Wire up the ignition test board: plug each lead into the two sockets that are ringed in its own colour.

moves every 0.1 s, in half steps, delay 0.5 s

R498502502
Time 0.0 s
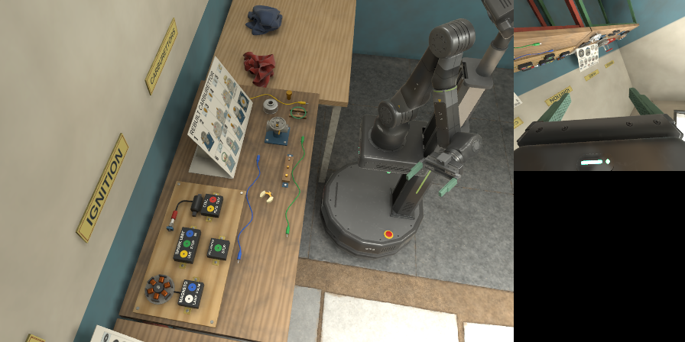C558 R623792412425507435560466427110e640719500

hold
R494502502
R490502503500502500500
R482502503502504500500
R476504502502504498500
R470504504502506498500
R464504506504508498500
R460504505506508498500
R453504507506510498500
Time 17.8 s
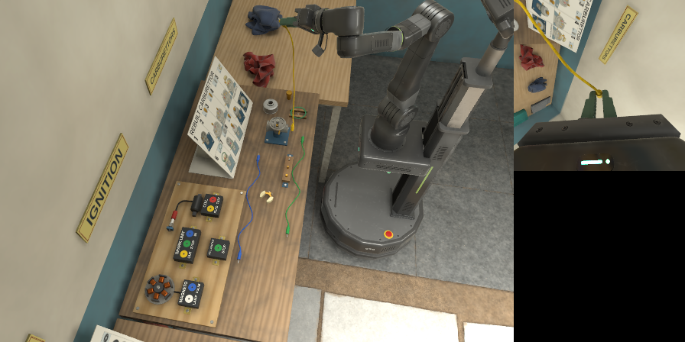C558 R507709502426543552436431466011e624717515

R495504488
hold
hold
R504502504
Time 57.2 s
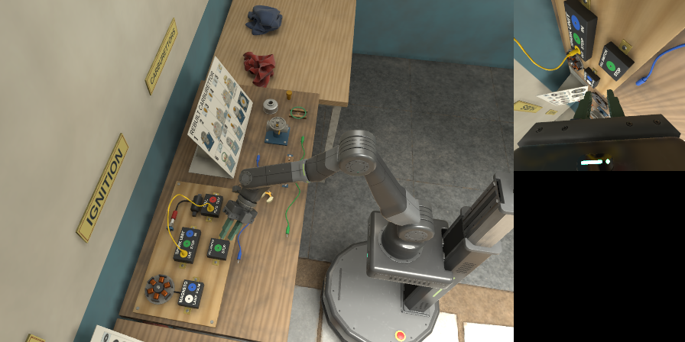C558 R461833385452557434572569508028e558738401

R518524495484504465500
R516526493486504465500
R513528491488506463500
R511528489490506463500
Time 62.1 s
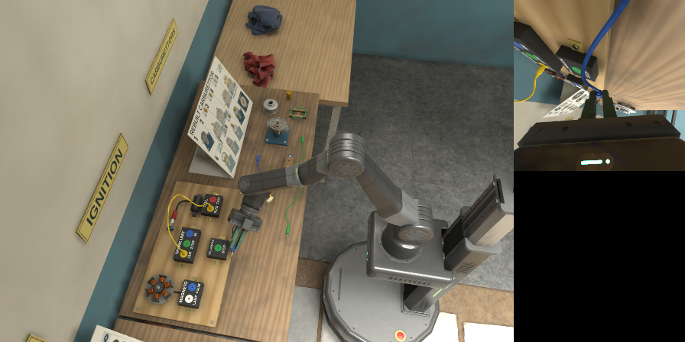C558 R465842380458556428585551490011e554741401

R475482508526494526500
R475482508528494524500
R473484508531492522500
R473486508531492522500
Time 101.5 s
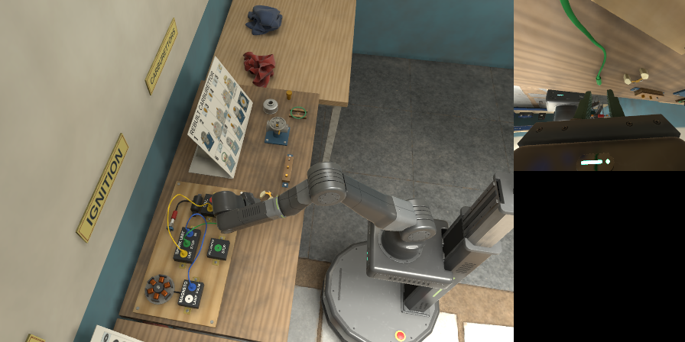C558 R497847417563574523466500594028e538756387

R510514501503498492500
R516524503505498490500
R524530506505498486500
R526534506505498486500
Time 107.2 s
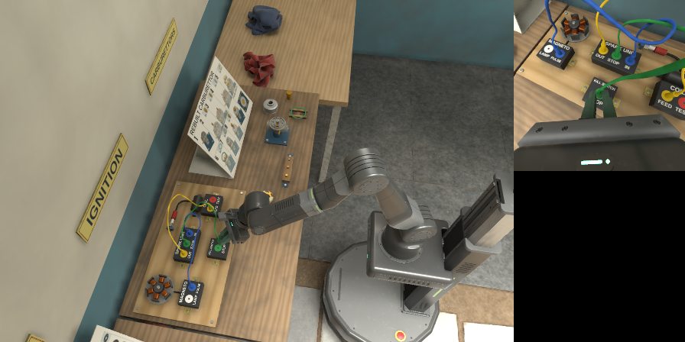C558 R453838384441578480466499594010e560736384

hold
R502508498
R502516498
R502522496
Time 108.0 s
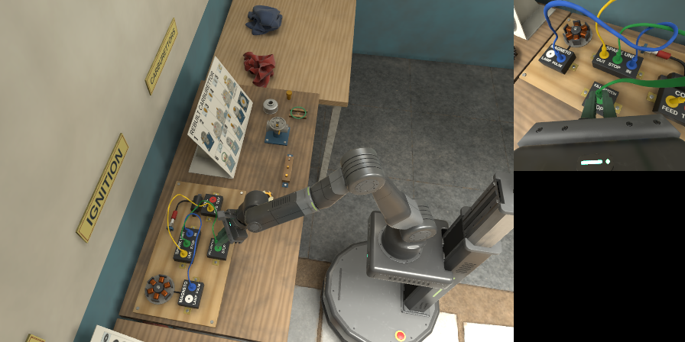C558 R452839384439576478465500594010e559737385

R502512498
R502508496
R502508496
hold
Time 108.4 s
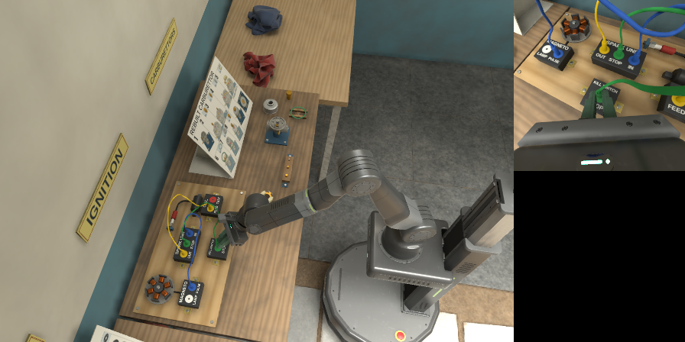C558 R452844383440576478465500594010e557739384

hold
R502512496
R502516496
R502522496
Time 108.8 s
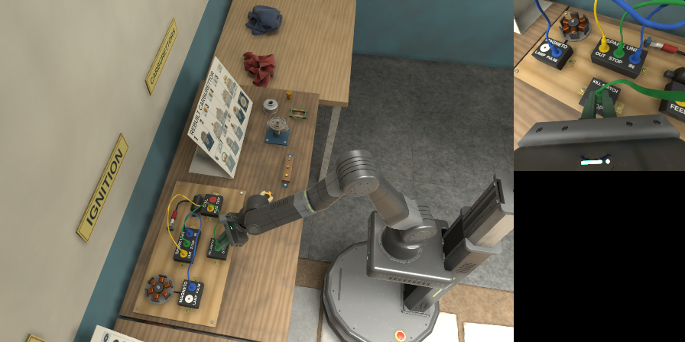C558 R452845383439576478466500594010e556739384

R502526496
R502530496
R502530496
hold
hold
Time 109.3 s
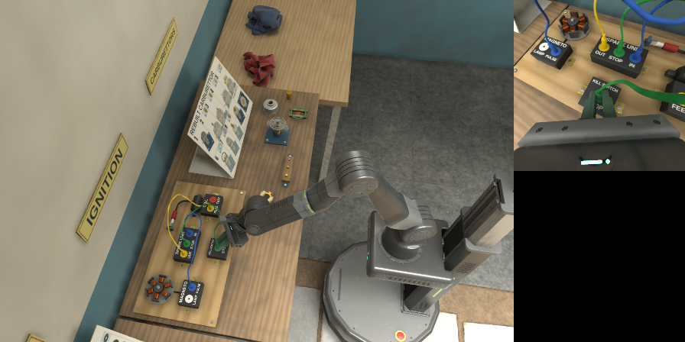C558 R452846383438575478466500594010e556739384

R502512496
R502502496
R502498496
hold
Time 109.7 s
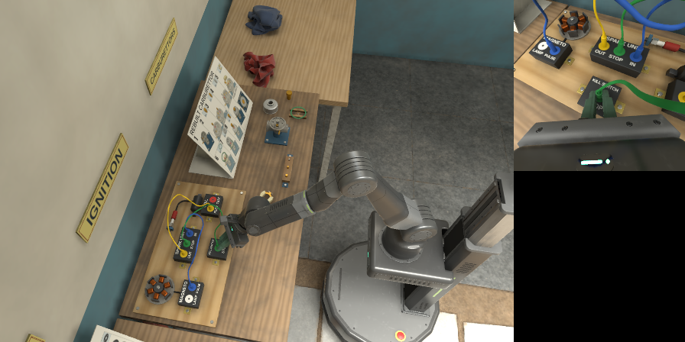C558 R452847383437575477466500594010e555740385

hold
R502498496502500500517
hold
hold
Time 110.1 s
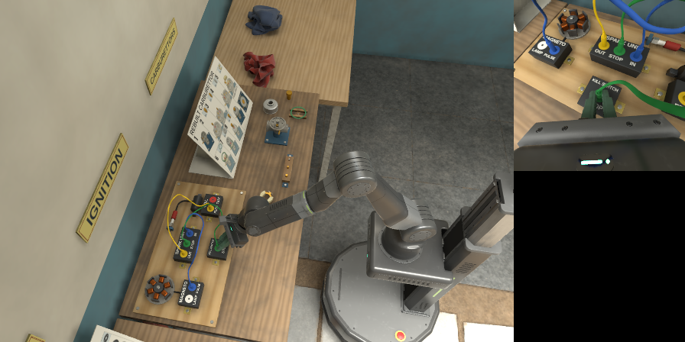C558 R452847383439576478466500594010e555740384

R502498498500500498500
hold
hold
R500502496
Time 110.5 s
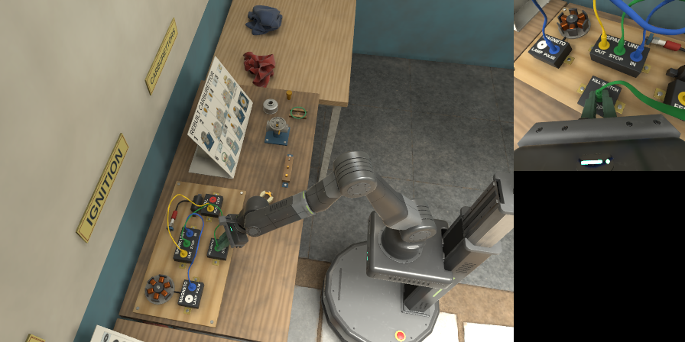C558 R452847383439576478466500594010e555740384

hold
hold
hold
R506496498500500500540
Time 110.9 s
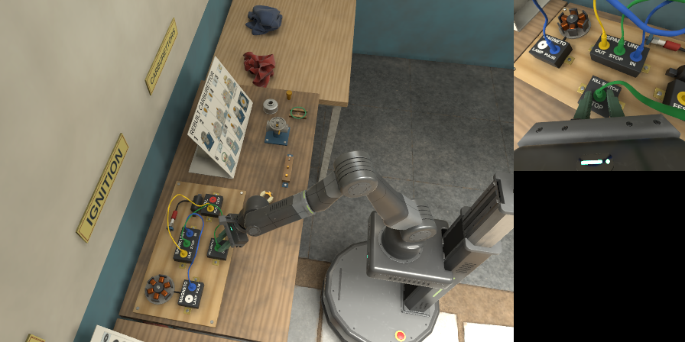C558 R452847383440577478465500594027e555740384

R512486501500500500540
R520470505500500500540
R528456506502500500540
R538438509502502500519
R543426511500502502500
R553424516498500506500
R559428518495500510500
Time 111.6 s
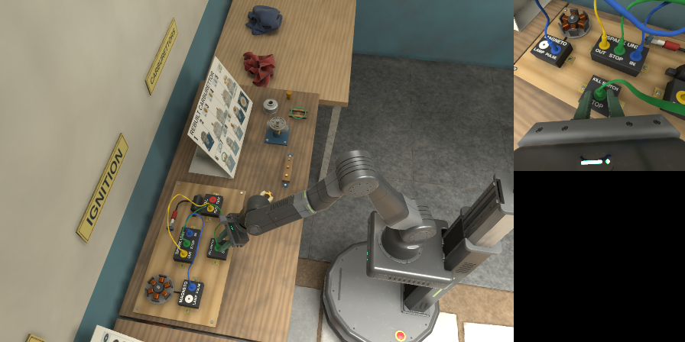C558 R454844384440576477465500594051e558737385

R569434521495500516500
R575442523495500520500
R571450521493500520500
R561458518493500516500
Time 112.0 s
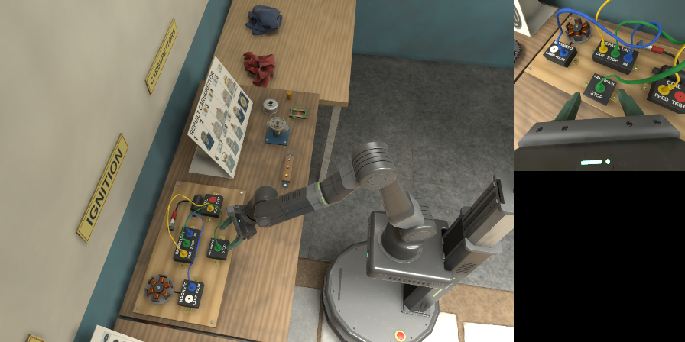C558 R462831387438575478466500594070e573728387

R543470513495500512500
R528482506497500508500
R512494501
hold
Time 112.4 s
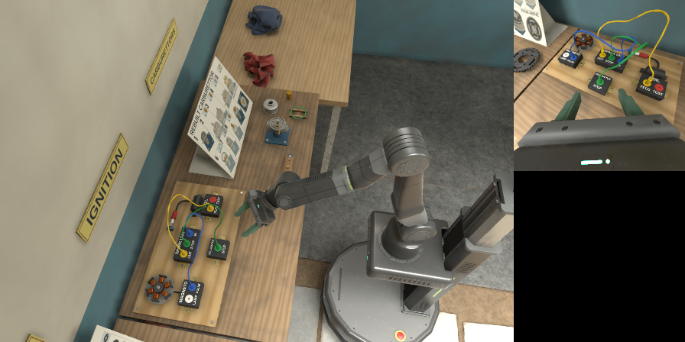C558 R477817392429566474466500594070e593720391

hold
R500502496
hold
hold
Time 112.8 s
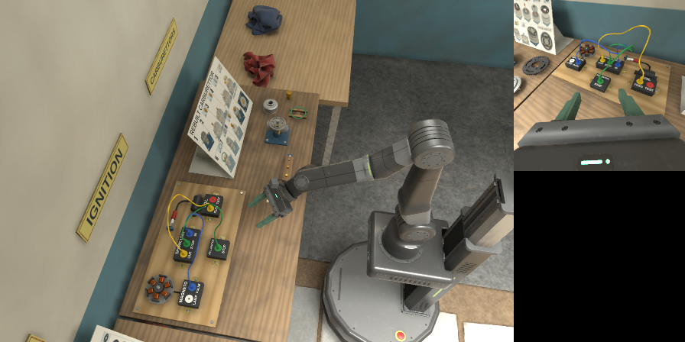C558 R485811395424558472466500594070e602718393

hold
hold
hold
hold
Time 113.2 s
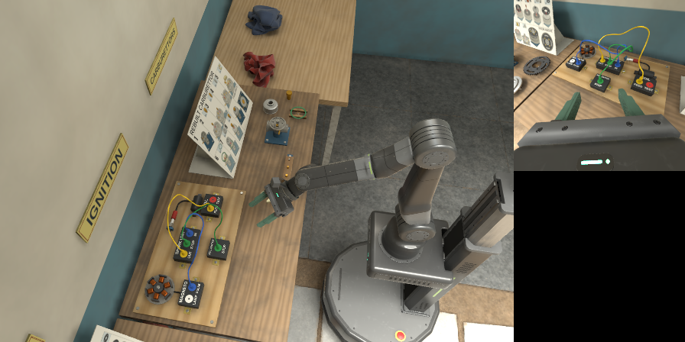C558 R485811396424558472466500594070e602718393

hold
hold
hold
hold
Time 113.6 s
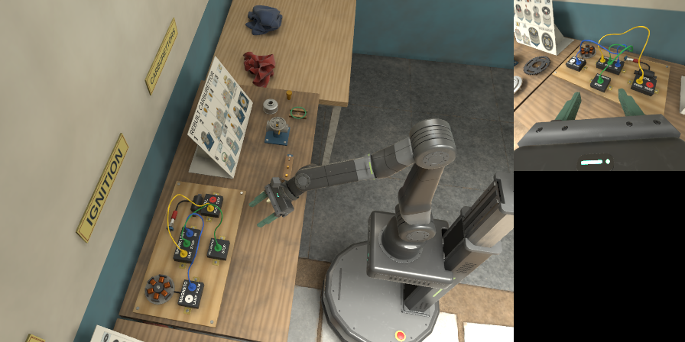C558 R486811396424558472466500594070e602718393

hold
hold
hold
hold
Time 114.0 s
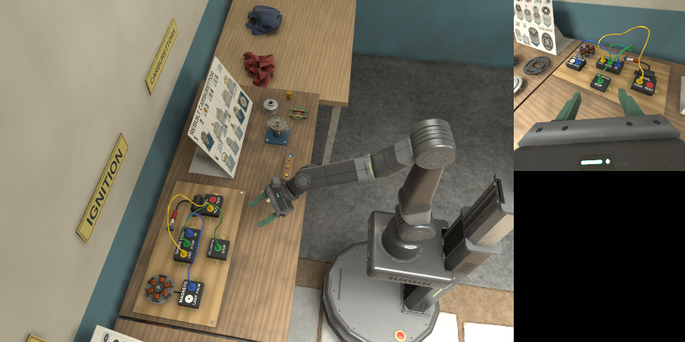C558 R486811396424558472466500594070e602718393

done
